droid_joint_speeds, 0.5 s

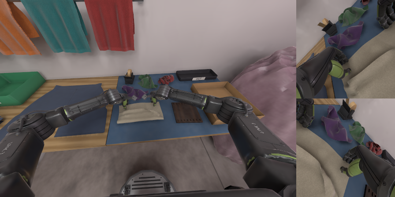R joints 69 27 -86 86 42 -60 57, 579 -67 796, 0 1 -100, 98 22 0, 22, tips 15 28 124, 21 66 125, 4 66 125, -13 66 121, -28 69 109. L joints 65 36 -81 94 37 -65 62, 565 132 795, 0 0 -100, -100 6 0, 22, tips 15 -28 124, 21 -65 125, 4 -66 125, -13 -66 122, -28 -68 109. Torso joints 374. Base. Head -3 46. Camera 104 -4 1344, 69 -4 -72, -5 -100 0

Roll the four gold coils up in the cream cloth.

[-0.02, -0.01, 0.00, -0.02, -0.01, 0.02, 0.00, 0.77, 0.000, 0.000, 0.000, 0.000, 0.000, 0.000, 0.000, 0.000, 0.000, 0.000, 0.000, 0.000, 0.000, 0.000, 0.000, -0.02, -0.01, 0.00, -0.03, -0.01, 0.02, 0.00, 0.76, 0.000, 0.000, 0.000, 0.000, 0.000, 0.000, 0.000, 0.000, 0.000, 0.000, 0.000, 0.000, 0.000, 0.000, 0.000, 0.000, 0.000, 0.000, 0.000, 0.00, 0.00]
